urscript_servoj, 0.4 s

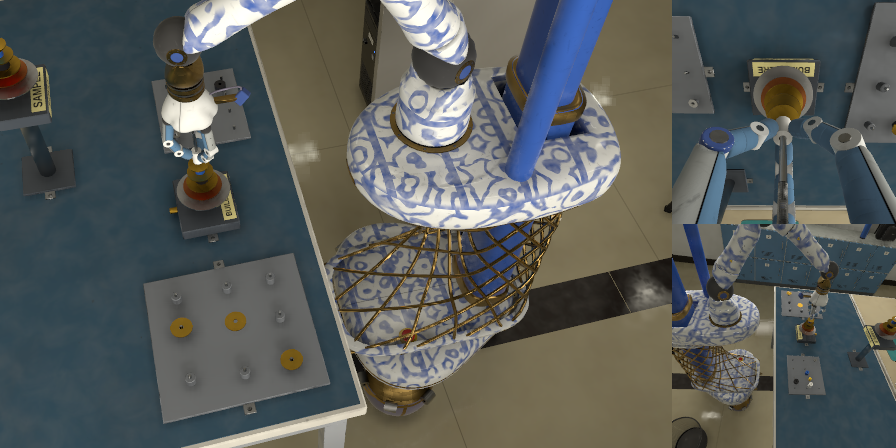R joints -26 26 -30 103 16 55 -72, 510 16 972, 1 0 -100, 48 87 0, 13, tips 0 -15 146, 12 7 146, -12 7 146. Torso joints 531. Base. Camera 525 939 2028, -17 -55 -82, -97 25 3
servoj([-0.4536, 0.4552, -0.5299, 1.7994, 0.2764, 0.9543, -1.2572])
rq_move(232)
set_thumb([0.000, -0.015, 0.146])
set_index([0.012, 0.007, 0.146])
set_middle([-0.012, 0.007, 0.146])
set_torso([0.531])
set_base([0.000, 0.000, 0.0000])

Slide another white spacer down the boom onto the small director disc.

servoj([-0.4478, 0.4660, -0.5229, 1.8099, 0.2843, 0.9312, -1.2634])
rq_move(229)
set_thumb([0.000, -0.016, 0.146])
set_index([0.013, 0.007, 0.146])
set_middle([-0.014, 0.008, 0.147])
set_base([0.000, 0.000, 0.0003])
